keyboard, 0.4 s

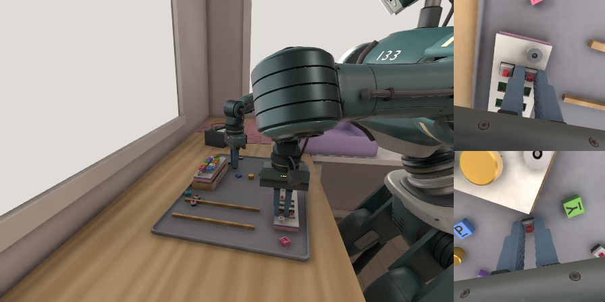R 27 365 891, 0 100 0, -32 0 95, 13. L 135 353 548, 0 100 0, -97 0 23, 13. Base. Camera 390, 0 33 94, 100 0 0

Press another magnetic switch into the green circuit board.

R> x13 L> a1 r10 w1 z15
